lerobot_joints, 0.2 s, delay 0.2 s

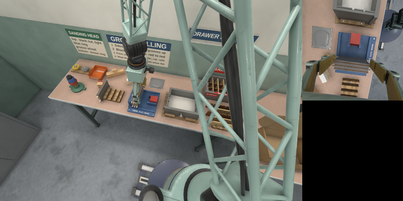R joints -41 36 125 0 19 -48, 493 403 100, -1 -1 -100, -100 0 1, 139. Torso joints 146. Camera 47 226 760, 51 12 -85, 23 -97 0
{"j1.pos": -41.1, "j2.pos": 36.5, "j3.pos": 124.6, "j4.pos": -0.3, "j5.pos": 19.5, "j6.pos": -48.5, "grip.pos": 79, "t1.pos": 145.8}

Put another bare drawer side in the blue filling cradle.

{"j1.pos": -41.1, "j2.pos": 36.8, "j3.pos": 124.7, "j4.pos": -0.3, "j5.pos": 18.9, "j6.pos": -48.5, "grip.pos": 72, "t1.pos": 145.8}
